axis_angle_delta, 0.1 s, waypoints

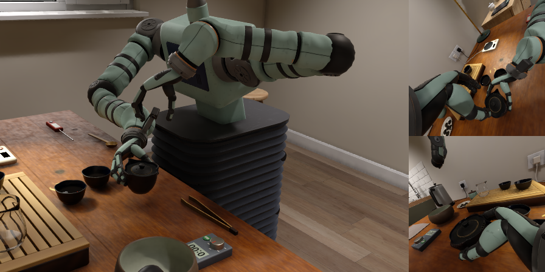R 497 311 818, -1 90 -43, 100 1 0, 68, tips 12 0 105, 18 83 106, 3 77 106. L 461 319 957, 0 -1 -100, -85 53 0, 45, tips 12 -10 105, 20 -68 105, 6 -68 105. Camera 993 1139 1276, -60 -72 -35, -78 62 5

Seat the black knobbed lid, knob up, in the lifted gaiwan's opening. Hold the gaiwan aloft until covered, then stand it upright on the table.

right position: 0.1 0.5 -2.4; rotation: -0.15 0.05 -0.99 0.2; gripper: 5.3; thumb: 0.3 1.6 0.0; index: 0.0 -0.7 0.1; middle: 0.0 -0.6 0.0
left position: 0.0 0.0 0.0; rotation: 0.95 -0.29 -0.15 0.3; gripper: 4.6; thumb: 0.0 0.0 0.0; index: 0.0 0.0 0.0; middle: 0.0 0.0 0.0
